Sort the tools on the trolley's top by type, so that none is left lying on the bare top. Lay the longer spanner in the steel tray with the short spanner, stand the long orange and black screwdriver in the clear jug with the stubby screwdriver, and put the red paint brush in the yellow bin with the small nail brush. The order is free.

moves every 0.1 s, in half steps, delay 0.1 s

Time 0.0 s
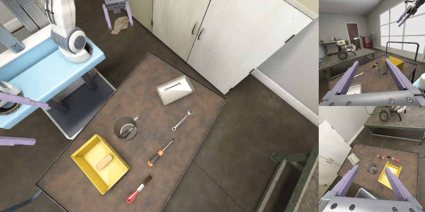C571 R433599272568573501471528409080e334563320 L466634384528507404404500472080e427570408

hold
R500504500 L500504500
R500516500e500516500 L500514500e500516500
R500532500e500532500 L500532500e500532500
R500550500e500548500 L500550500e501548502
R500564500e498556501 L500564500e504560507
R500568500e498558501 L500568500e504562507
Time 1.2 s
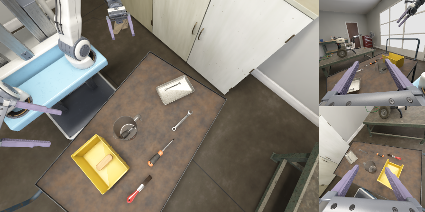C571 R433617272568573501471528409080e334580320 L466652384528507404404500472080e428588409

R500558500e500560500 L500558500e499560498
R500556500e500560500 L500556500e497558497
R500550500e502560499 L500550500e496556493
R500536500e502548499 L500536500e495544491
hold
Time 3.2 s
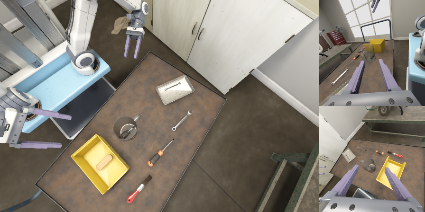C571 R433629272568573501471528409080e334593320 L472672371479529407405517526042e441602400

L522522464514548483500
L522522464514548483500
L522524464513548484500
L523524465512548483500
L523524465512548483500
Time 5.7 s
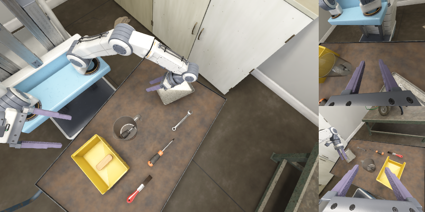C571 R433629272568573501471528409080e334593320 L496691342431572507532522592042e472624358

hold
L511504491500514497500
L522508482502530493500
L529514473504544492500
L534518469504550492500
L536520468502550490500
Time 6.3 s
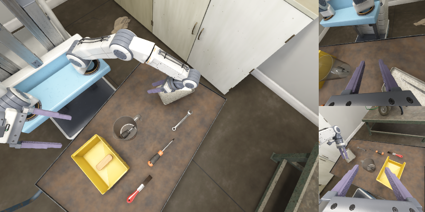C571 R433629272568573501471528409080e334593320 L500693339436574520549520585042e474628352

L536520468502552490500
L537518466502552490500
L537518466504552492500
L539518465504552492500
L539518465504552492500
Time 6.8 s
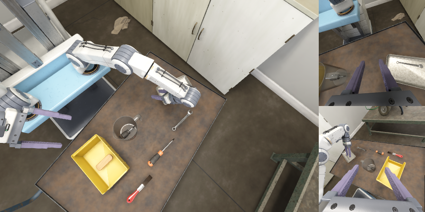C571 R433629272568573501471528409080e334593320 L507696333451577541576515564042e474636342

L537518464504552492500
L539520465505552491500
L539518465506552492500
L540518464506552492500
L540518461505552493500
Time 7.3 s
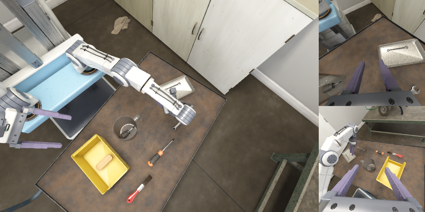C571 R433629272568573501471528409080e334593320 L514700326472577557593509535042e472644332

L540518461505552493500
L542518463505552493500
L540516461506552492500
L542516460508552494500
L542516460508554494500
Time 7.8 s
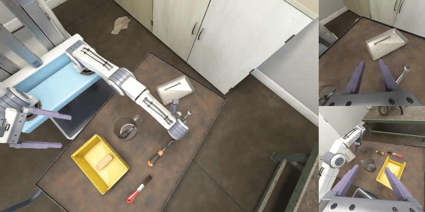C571 R433629272568573501471528409080e334593320 L522703319496576565600504501042e469648325

L542518460508554494500
L542518460509552492500
L541518458509552492500
L541518458509552492500
L541520458509552492500
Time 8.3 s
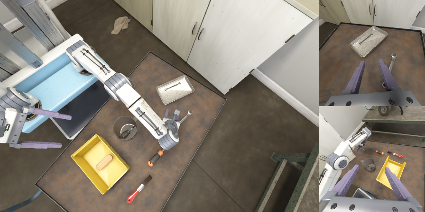C571 R433629272568573501471528409080e334593320 L529706312520572567596501471042e466649321

L542520460509552492500
L542522460511552491500
L542524463511550491500
L540530467509544492500
L537534472509536495500
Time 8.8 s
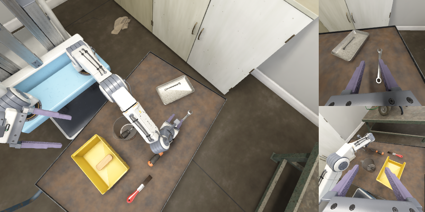C571 R433629272568573501471528409080e334593320 L537711304545566560580499441042e462647319

L531536482505524496500
L525536492503514497500
L518528500
L511524504
L507514505
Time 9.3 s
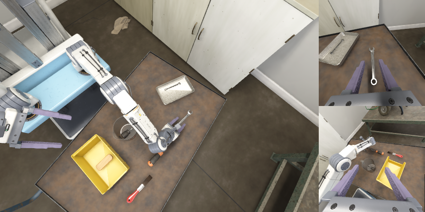C571 R433629272568573501471528409080e334593320 L542717302554563556572500430042e462650318

hold
hold
hold
hold
L509528508
L517552517
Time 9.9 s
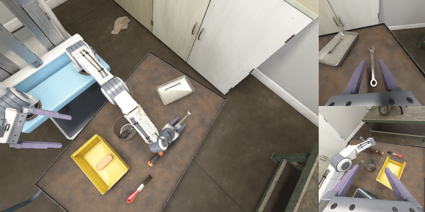C571 R433629272568573501471528409080e334593320 L543719302554563555571500430042e463651318

L522568523
L521564522
L516550516
L510536512
L506520508
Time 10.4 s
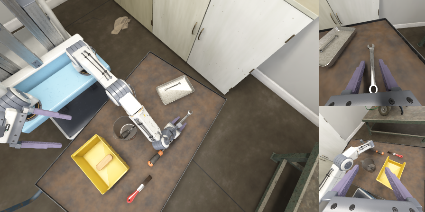C571 R433629272568573501471528409080e334593320 L546729306554563556572500430042e466657318

hold
hold
hold
hold
L500500500500500500460
L500500500500500500460
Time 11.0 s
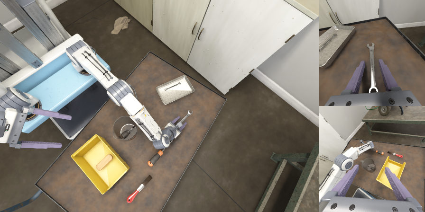C571 R433629272568573501471528409080e334593320 L547731307554563555571500430030e466658319

L500500500500500500470
hold
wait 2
L497480503500504500500
L492458509500510500500
L487436537500514500500
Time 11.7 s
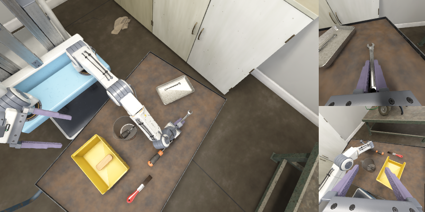C571 R433629272568573501471528409080e335593320 L547730307555563555571500429012e466658319

L481428568500516500500
L478434599500518500500
L475444617501518502500
L473454627501518502500
L474460631501518502500
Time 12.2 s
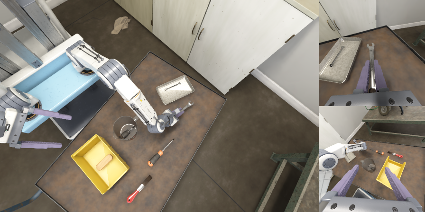C571 R433629272568573501471528409080e335593320 L544718321561563548562500422012e463634327

L474466631501518502500
L474474631501518502500
L477490619501518502500
L480506600500518500500
L485524570500516500500
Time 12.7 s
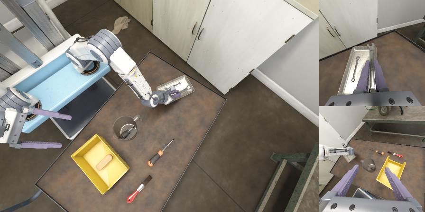C571 R433629272568573501471528409080e335593320 L539713347567563540551500414012e458615346

L491534539500514500500
L496530517
hold
hold
hold
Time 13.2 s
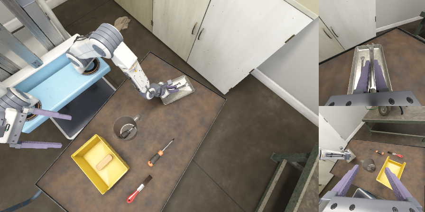C571 R433629272568573501471528409080e334593320 L538718352569563536546500411012e460615349

hold
hold
L500526503500504500500
L498550504
L497566505500506500500
L498562504
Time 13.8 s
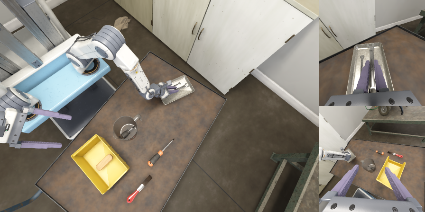C571 R433629272568573501471528409080e334593320 L538723353570563534544500410012e463618348

L498548501
L500534500
L500520500
hold
hold
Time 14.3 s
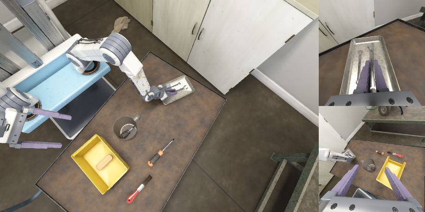C571 R433629272568573501471528409080e334593320 L538730353570563533543500410012e467623346

hold
hold
L500500500500500500516
hold
hold
hold
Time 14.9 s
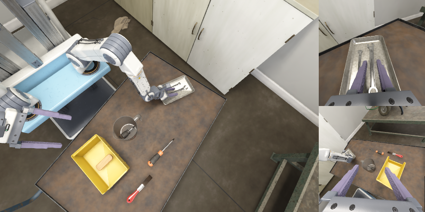C571 R433629272568573501471528409080e334593320 L538730353570563533543500410028e467623346

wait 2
R510516487497494497466 L496476501
R523536471493486495500 L491452508
R539562450491478492500 L493424529
R551580434488474492500 L501410557
R560594422487472490500 L514406585
R563600416487470490500 L521410603
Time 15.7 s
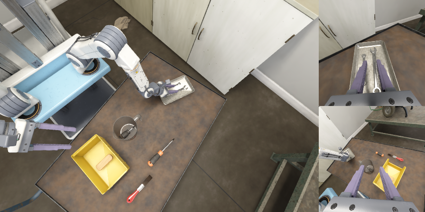C571 R437636266570571504480525405046e340592315 L537721356570563533543500410028e462616350

R563602413485470489500 L525418614
R564602415485470489500 L529422619
R563602416485470489500 L530424621
R563604416485468489500 L529426619
R563604416485468489500 L526434606
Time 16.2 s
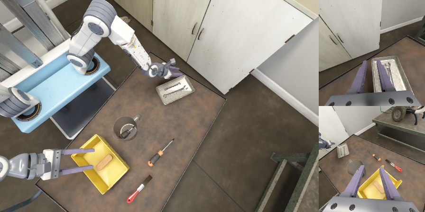C571 R450655250573567513501517402046e357594296 L542705377570563533543500410028e455606366

R563604416485468489500 L521446587
R563604416485470489500 L513464557
R562604415485470489500
R563604416485470489500
R561606418485470489500
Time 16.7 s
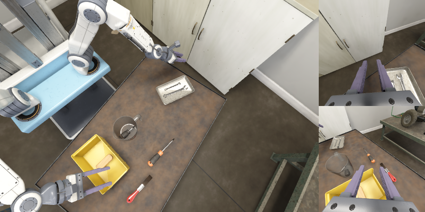C571 R462675234574564522523508403046e373606274 L546696392570563533543500410028e450603374

R560608419485470489500 L501500502
R558612423485470489500
R555616428487474490500
R551620436489478493500 L500500500
R547616450493486495500
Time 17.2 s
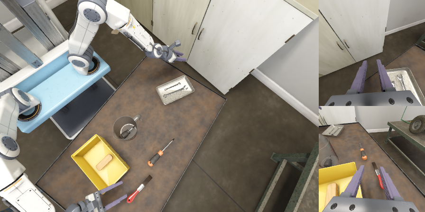C571 R474698218572561532544496410046e388636251 L546695393570563533543500410028e450603374

R543606467
R537586485
R530566496
R518542500
hold
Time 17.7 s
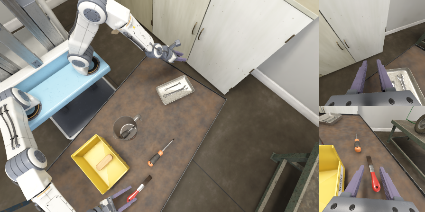C571 R481715213571561535548494413046e393654247 L546695393570563533543500410028e450602374

hold
hold
hold
hold
R512526505500504500500
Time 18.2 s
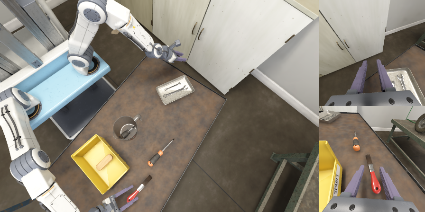C571 R482718213572561534548493412046e394657246 L546695393570563534543500410028e450603374

R523550509
R532566513500504500500
R530562511
R523548509499502498500
R515534506
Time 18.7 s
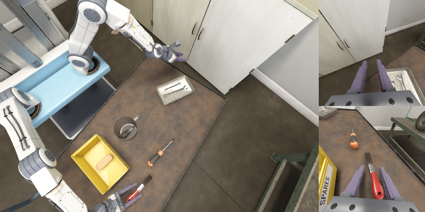C571 R487728215572561533546493411046e397664247 L546695393570563534543500410028e450602374

R508520504
hold
hold
hold
hold
R500500500500500500460
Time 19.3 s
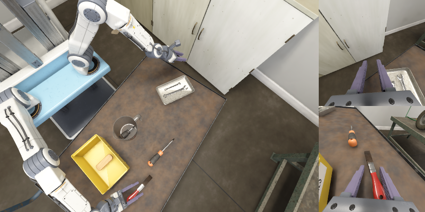C571 R488730215573560532545493411046e398666247 L546695393570563534543500410028e450602374

R500500500500500500460
R500498500500500500472
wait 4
R500500500
hold
hold
R494476499494496508500
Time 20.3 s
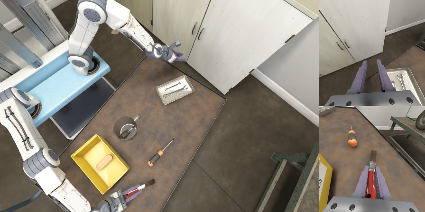C571 R488730215573560532545493411019e398666247 L546695393570563534543500410028e450602374

R489450496489494515500
R486410496484490524500
R482382497479488531500
R474366506476486533500
R460362518474484535500
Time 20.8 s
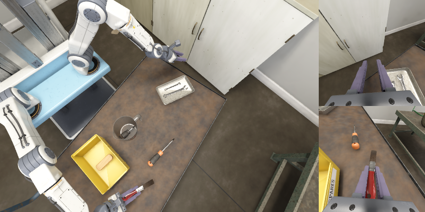C571 R486715215561573530552491415019e398656250 L546695393570563534543500410028e450603374

R442370533474484535500
R425378547475484536500
R411388559475486536500
R403396568475484536500
R398400572475484536500
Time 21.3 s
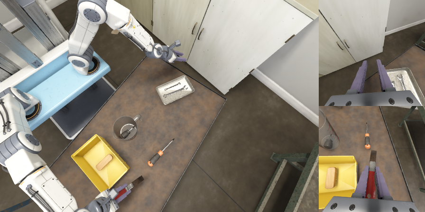C571 R472692223540589521562490422019e394630262 L546695393570563534543500410028e450603374

R396406572475484536500
R400422568475484536500
R408446561477484535500
R431482545479486531500
R455512527482488525500
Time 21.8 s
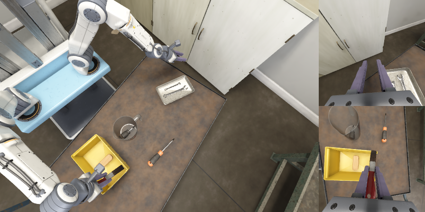C571 R454678235517598508572493431019e386612277 L546695393570563534543500410028e450603374

R476522512
hold
R496508501498498504500
hold
hold
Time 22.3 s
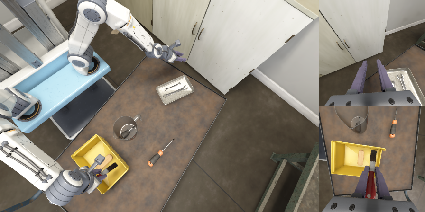C571 R451681237510599504575495434019e386611279 L546695393570563534543500410028e450602374

hold
R500524500
R499552498503498500500
R499588498506496498500
R497612497509496498500
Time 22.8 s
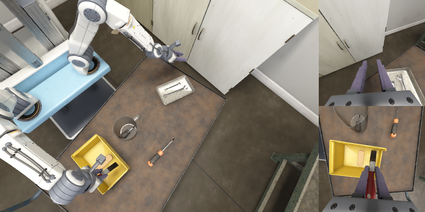C571 R451685237510599505575496434019e387611278 L546695393570563534543500410028e450602374

R497628497509496495500
R497632497509498492500
R499620498509498489500
R499602498511500488500
R498576501509500489500
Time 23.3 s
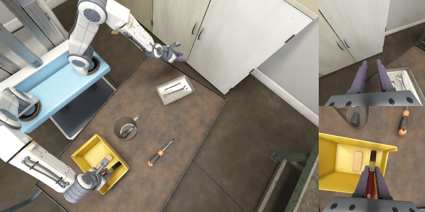C571 R451710237514598512576497436019e391618272 L546695393570563534543500410028e450602374

R499554498508500491500
hold
R500514500
hold
hold
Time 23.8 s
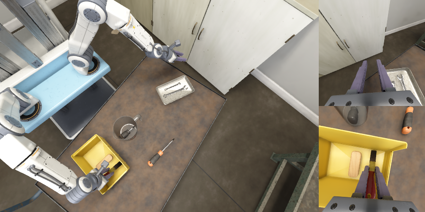C571 R451717236518597515576496435019e391620269 L546695393570563534543500410028e450602374

hold
R500502500501500502540
R500502500501500502540
R500500500500500500536
hold
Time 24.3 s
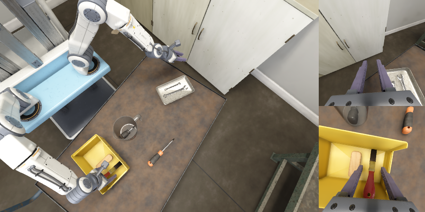C571 R451718236518597516576497435060e391620269 L546695393570563534543500410028e450603374

hold
hold
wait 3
R497476497
R496450495
R498412494
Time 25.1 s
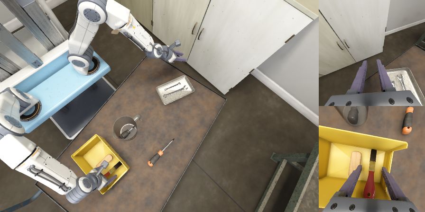C571 R451716236518597516576496435061e390619270 L546695393570563534543500410028e450603374

R506388498
R532390513
R561408535
R589442556
R606468565
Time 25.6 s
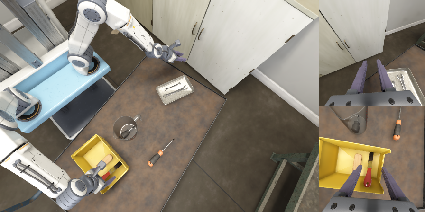C571 R456698238518597516576496435061e390616274 L546695393570563534543500410028e450603374

R623488554502502499500
R636498532502506493500
R645508515505512488500
R646522506506514482500
R634548505505516481500
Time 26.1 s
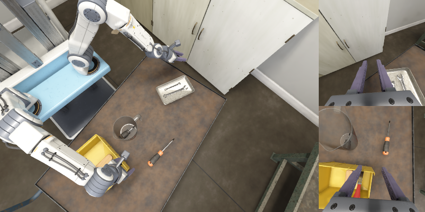C571 R480696246522596516574495433061e405632274 L546695393570563533543500410028e450602374

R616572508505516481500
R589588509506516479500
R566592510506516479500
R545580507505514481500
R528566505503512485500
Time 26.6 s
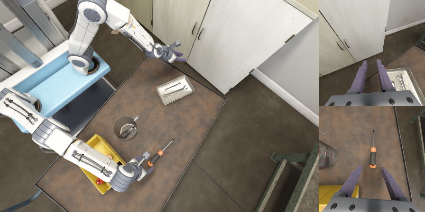C571 R499710248535592517565489425061e413646273 L546695393570563534543500410028e450602374

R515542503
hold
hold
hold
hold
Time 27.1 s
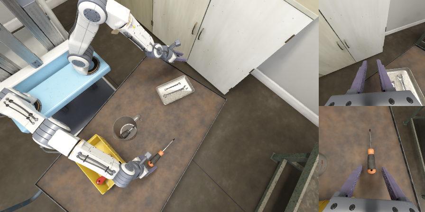C571 R502717248540590516562487422061e413646273 L546695393570563534543500410028e450603374

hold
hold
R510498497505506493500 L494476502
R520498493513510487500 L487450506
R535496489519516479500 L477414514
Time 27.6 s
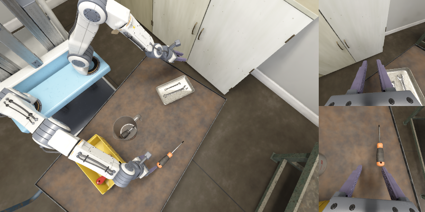C571 R502716248542589517560486422061e413646272 L546694393570563534543500410028e448601375

R545498486525520474500 L470388517
R549498487527522470500 L466370518
R548500489527522470500 L464362519
R538504492524520472500 L464360519
R526506494519516479500 L464360519
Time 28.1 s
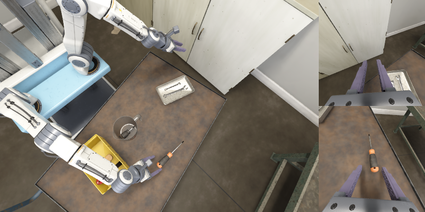C571 R511716246559577524548491413061e412651268 L540672396570563534543500410028e430594376

R514506498513512484500 L463360518
L463362518
L466378515
L472400510
R502500499500500500500 L482436507
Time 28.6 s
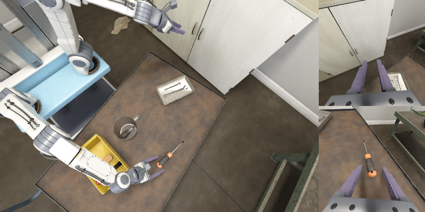C571 R513717246566570525542493409061e412651268 L534648400570563534543500410028e417592377

hold
hold
L498496501
hold
hold
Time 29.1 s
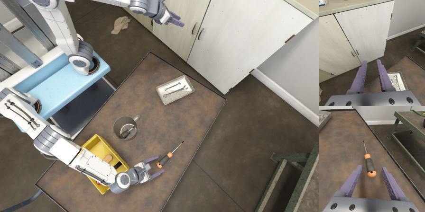C571 R513717246566570525542493409061e412651268 L532640401570563534543500410028e414592377

R507528505
R516552510
R523568512
R523564512
R519548507
R512534505
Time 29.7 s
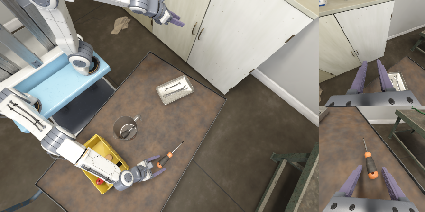C571 R516726247566570525542493409061e414661268 L532640401570563534543500410028e414592377

R507520502
hold
hold
hold
hold
